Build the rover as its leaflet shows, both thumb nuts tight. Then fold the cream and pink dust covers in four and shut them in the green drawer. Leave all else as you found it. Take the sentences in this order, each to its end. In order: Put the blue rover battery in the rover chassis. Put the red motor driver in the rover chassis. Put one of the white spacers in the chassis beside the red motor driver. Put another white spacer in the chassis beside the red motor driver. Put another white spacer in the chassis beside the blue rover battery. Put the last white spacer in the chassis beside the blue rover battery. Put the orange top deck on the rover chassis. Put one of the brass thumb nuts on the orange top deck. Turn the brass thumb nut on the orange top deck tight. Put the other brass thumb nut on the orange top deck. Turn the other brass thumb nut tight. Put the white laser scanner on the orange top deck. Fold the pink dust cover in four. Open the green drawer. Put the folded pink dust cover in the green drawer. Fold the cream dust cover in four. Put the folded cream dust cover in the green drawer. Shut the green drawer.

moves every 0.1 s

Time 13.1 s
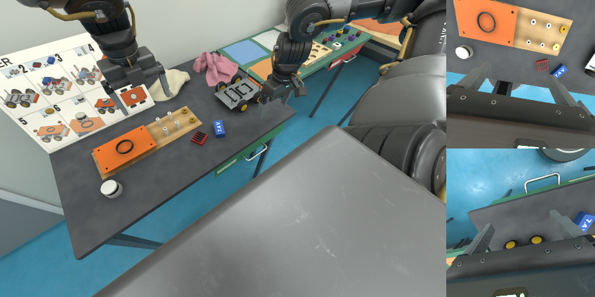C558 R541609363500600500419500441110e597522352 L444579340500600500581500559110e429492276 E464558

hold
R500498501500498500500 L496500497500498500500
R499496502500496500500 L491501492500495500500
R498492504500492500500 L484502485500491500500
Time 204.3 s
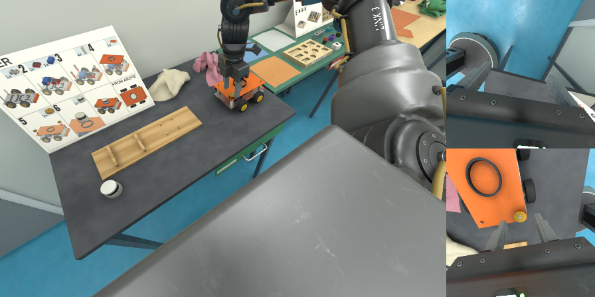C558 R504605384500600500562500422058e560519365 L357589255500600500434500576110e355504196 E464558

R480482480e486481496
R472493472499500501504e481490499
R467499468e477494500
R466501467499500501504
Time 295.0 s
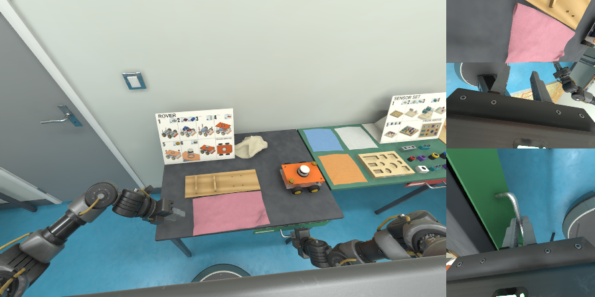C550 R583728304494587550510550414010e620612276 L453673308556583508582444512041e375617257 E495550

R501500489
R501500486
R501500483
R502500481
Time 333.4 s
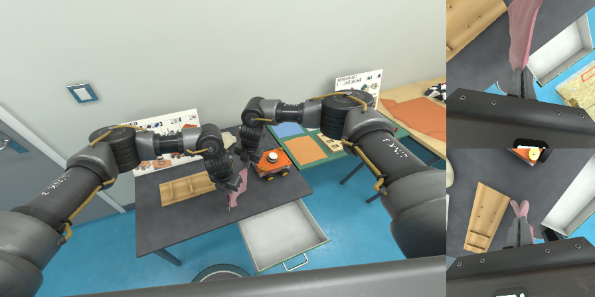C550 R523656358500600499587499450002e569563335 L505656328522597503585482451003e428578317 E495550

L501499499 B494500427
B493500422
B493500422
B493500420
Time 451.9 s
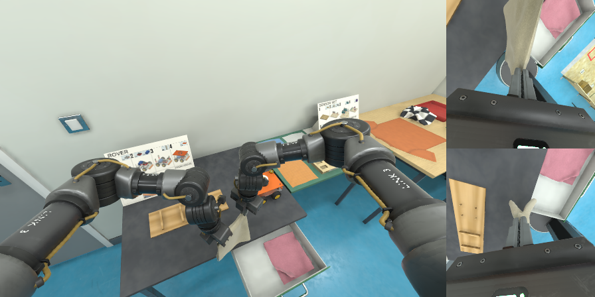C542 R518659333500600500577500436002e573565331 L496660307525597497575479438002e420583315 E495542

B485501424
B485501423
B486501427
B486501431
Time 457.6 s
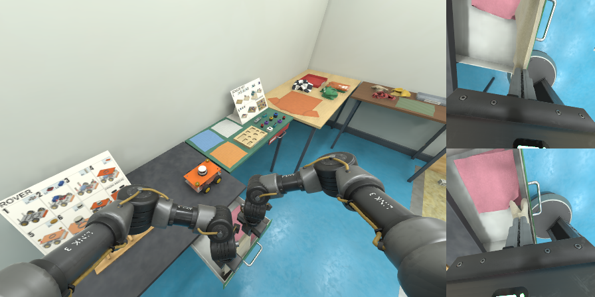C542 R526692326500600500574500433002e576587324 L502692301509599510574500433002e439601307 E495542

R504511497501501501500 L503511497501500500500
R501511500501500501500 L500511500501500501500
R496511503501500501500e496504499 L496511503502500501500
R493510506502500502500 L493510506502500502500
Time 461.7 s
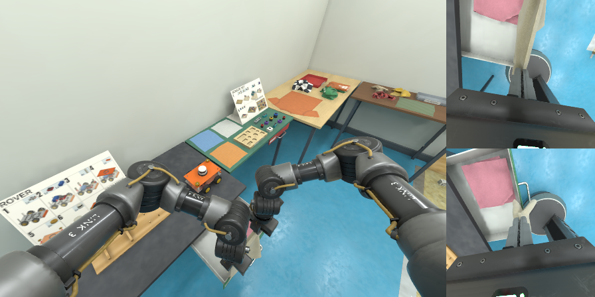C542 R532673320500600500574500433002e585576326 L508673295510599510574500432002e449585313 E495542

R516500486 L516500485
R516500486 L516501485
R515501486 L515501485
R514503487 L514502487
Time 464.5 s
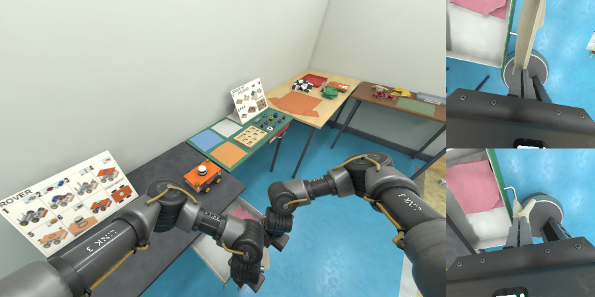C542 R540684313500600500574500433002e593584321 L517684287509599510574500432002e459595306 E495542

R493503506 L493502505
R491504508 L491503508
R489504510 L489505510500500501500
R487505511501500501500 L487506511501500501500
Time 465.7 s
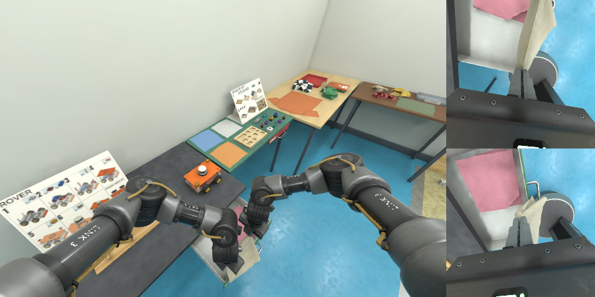C542 R525691326497600502574503432002e579587323 L502690301507599513574503432002e445595309 E495542

R488509511502500501500 L488509510501500502500
R489511510502500502500 L489511510502500502500
R491512508502500502500 L490513509502500502500
R491513508503500503500 L491514508502500502500e500503498
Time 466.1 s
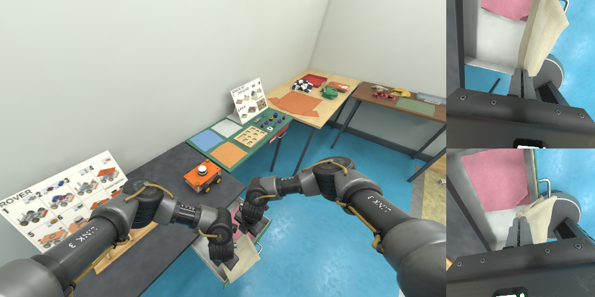C542 R522695330495600504574506433002e575590323 L498695304505599515574506433002e442597309 E495542

R491514508503500503500 L491514507502500503500
R491515508503500503500 L491514508503500503500
R492515508503500503500 L491514508503500502500
R491514508503500503500 L491515508503500502500
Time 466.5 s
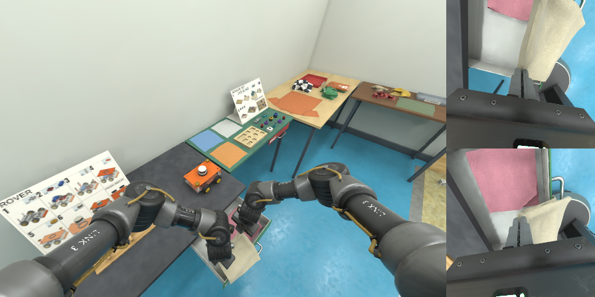C542 R517702333491599508573512433002e573595321 L494702308501598518573512433002e442599307 E495542

R491514508502500502500 L491515508502500503500
R491514508503500502500 L491514507502500503500
R491514508503500503500 L492514507503500503500
R491515507503500503500 L492514508503501503500e498513492
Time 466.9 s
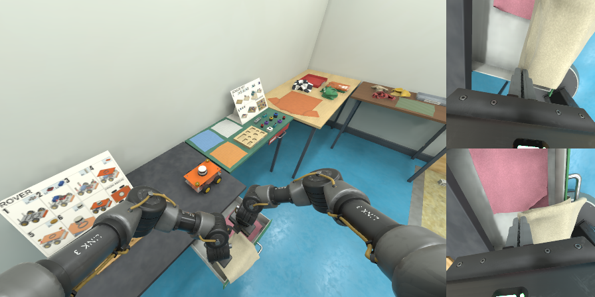C542 R514708337487599511573517434002e570599319 L491708311497598522573517433002e443602305 E495542

R492515508503501504500 L492514508503500503500
R492515507503501504500 L491515507503500503500
R491514507503500503500 L491515507503500503500
R491514508504500503500 L492515507503500503500e502511491
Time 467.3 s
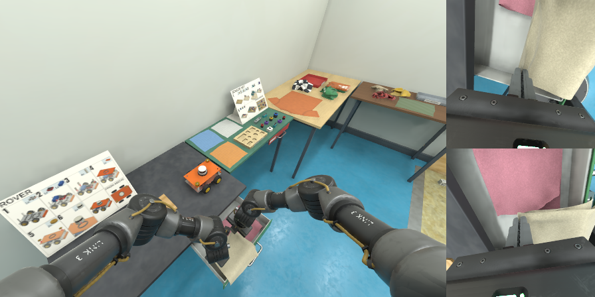C542 R510714340483597515572523434002e567603316 L487714314493596525572523434002e443606302 E495542

R492515508504500504500 L492515508504500503500e500513490
R492515507503500504500 L491515507504500503500e502512490
R493513506503500503500 L492513507503500503500e502510491
R494510506503500502500 L494510506502500503500e502509492
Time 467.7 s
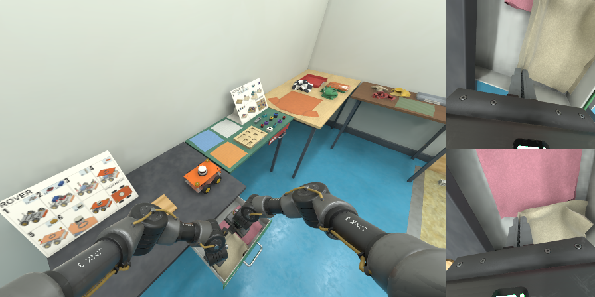C542 R507719343479596519571528435002e563608313 L484719317489595529571528435002e444611298 E495542

R496508504502500502500 L496508504502500502500e501508494
R497505502 L498505501e499506495
R498502501 L499502501
R499501500
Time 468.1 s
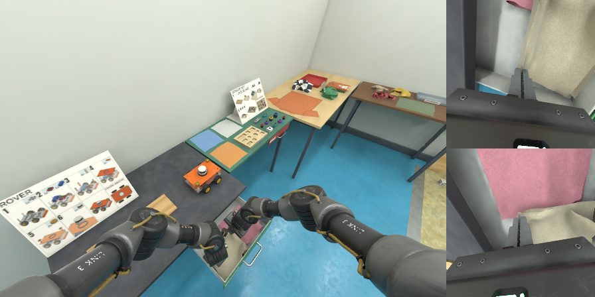C542 R506722344477595521570531436002e561610312 L483722319487594531570531436002e444614296 E495542

hold
hold
hold
R499500501501500501500 L499501501500500501500
R498501502 L497502502501500501500
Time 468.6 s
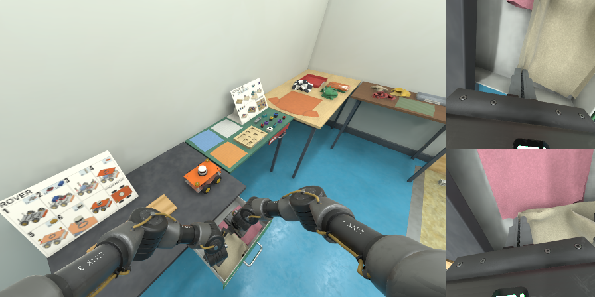C542 R506722344477595521570531436002e561610312 L483722319487594531570531436002e444614296 E495542

R496502504501500501500 L495503503501500501500
R494503506501500501500 L494503505501500501500
R492504506501500501500 L493504506501500502500
R491504507502500502500 L492504507502500502500
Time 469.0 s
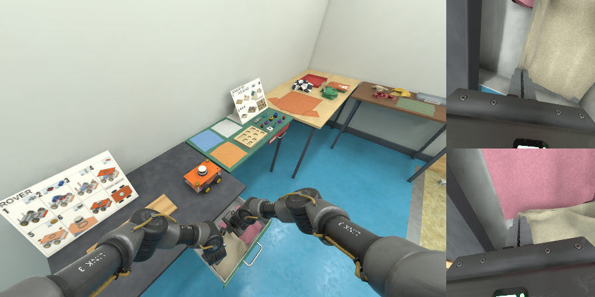C542 R504723346476594522570533436002e558611311 L481723321485594532570533436002e444614296 E495542

R492504507 L492504507502500502500
R492504507502500502500 L492504507
R492504507502500502500 L492504507502500501500
R493504506 L492504506502500502500
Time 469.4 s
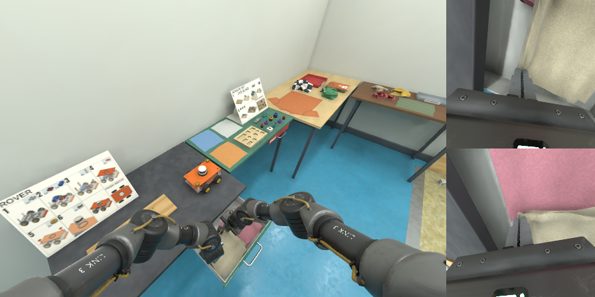C542 R500725349473593524569536437002e553613309 L477725324483592535569536437002e444615295 E495542

R494503505501500501500 L495503505
R497502504 L498502503
L499501501
L499500500
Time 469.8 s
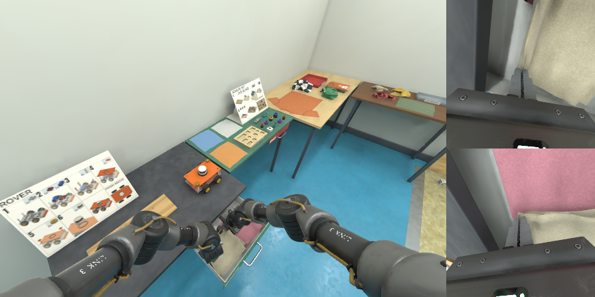C542 R499726350472593525569537438002e550614307 L476726325482592535569537438002e445615295 E495542

hold
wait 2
R500500500500500500528 L500500500500500500528
hold
hold
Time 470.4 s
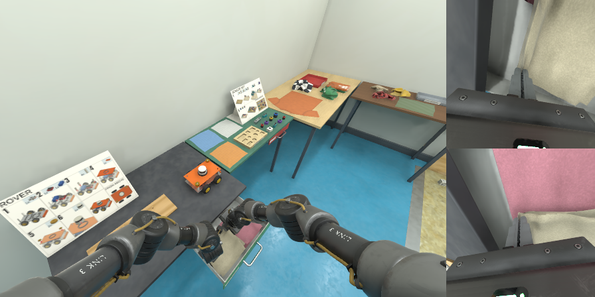C542 R499726350472593525569537438008e550614307 L476726325482592535569537438004e444615295 E495542

hold
hold
hold
hold
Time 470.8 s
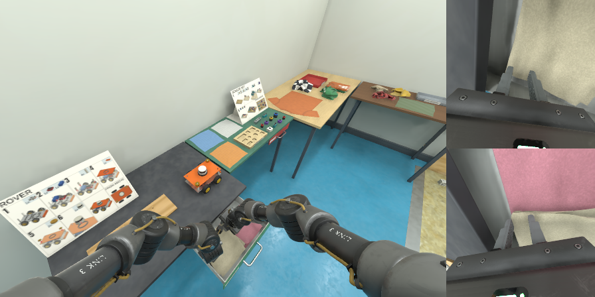C542 R499726351472593525569537438030e550614307 L476726325482592535569537438030e444615295 E495542

hold
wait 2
R501496499 L500495499
R502491498 L501490498
R503483497 L502483496
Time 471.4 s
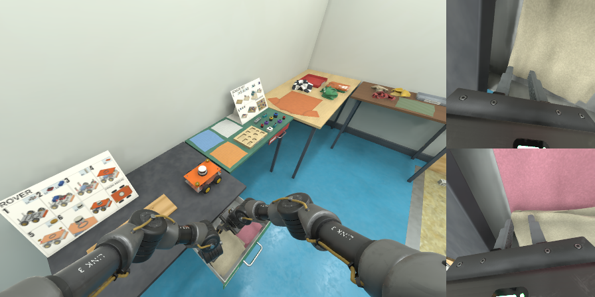C542 R499724350472593525569537438030e553613308 L476724325482592535569537437030e443614296 E495542

R505477496e525483517 L503478493
R506472495e527480517 L502474490
R507471493e527480515 L502471489
R508470492e527481513 L502471486
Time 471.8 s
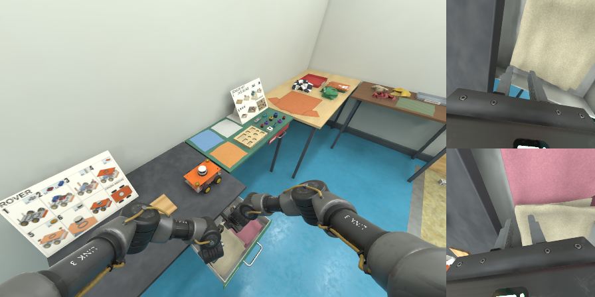C542 R501715348472593525569537438030e564605315 L477715321482592535569537437030e438611299 E495542

R509472492e525482511 L502472485
R509472493e523482509 L501472484
R508472492e520482508 L501472485
R508473492 L502474485
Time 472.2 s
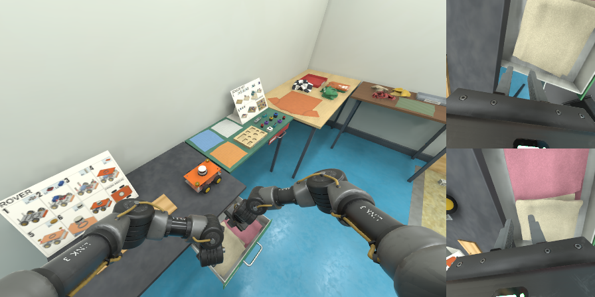C542 R505702345472593525569537438030e574598319 L477702315483592535569537437030e435609301 E495542

R507476493 L502477486e509492506
R506482494 L501483489e512488508
R504488497 L500488493e510489508
R503495498500500500500 Le506494504
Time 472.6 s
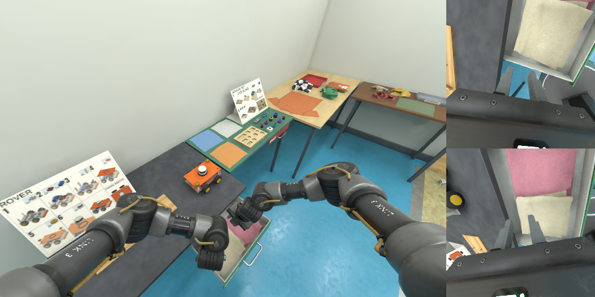C542 R508694342472593525569537438030e579593321 L478694310483592536569537438030e438605304 E495542

L500498499
hold
R499500500
hold
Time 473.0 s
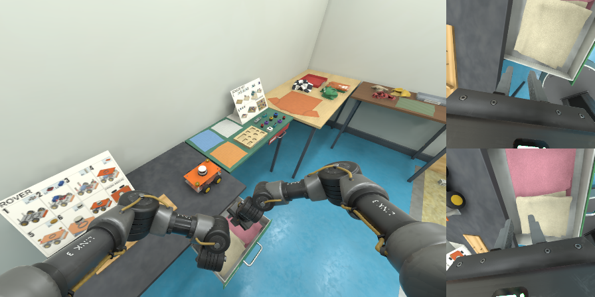C542 R508693342472593525569538438030e580593321 L478694310482592535569537438030e439605304 E495542

R501500498 L499499500500500500503
R505501495500500501500 L496497500500501499500e494495504
R511502490501500502500 L491494501499501497504e487488509
R518504484502500502500 L487491501499501495500e479481513
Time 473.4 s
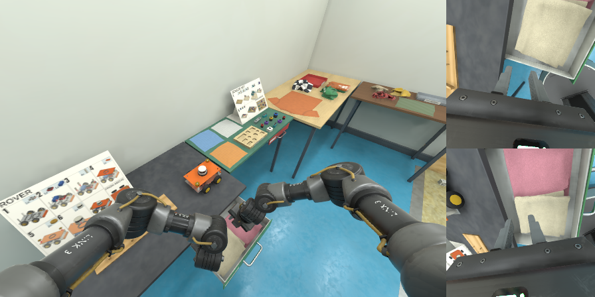C542 R510694340471592526568539438030e583593320 L476692310484592535569536437034e436602306 E495542

R522504479503500502500 L483489501498501494500e470480513
R524505477503500503500 L481487501498502493500e462482510
R525505476503500503500 L479487501498502493505
R525505476503500504500 L479487501498502493500
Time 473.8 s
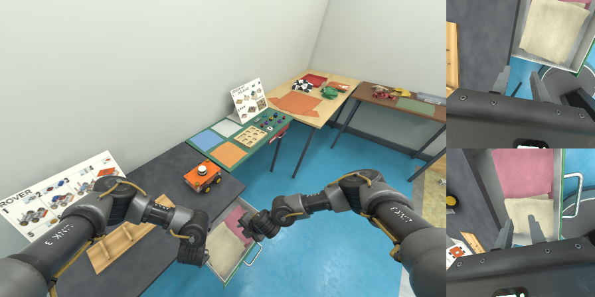C542 R519695331468590529567544439030e595595314 L469687311493594533570528434039e422595310 E495542

R525505476503500503500 L479487501497502493500
R524506476503500503500 L480486502497502493500
R523509478502500503500e523506481 L481487501498502493505
R520514480502500503500e517508482 L481489501498502493500
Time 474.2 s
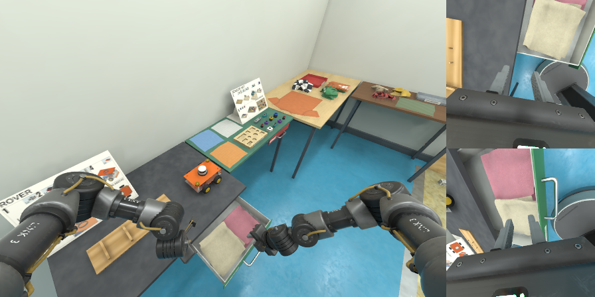C542 R530698322464587533565548441030e607598306 L460682311504595530571519432044e403589308 E495542

R517520483 L480491501498501493503
R515526485e508519479 L480492502498501493500
R513528487e506521477 L480493502498502494503
R513529487 L480493502499502494500
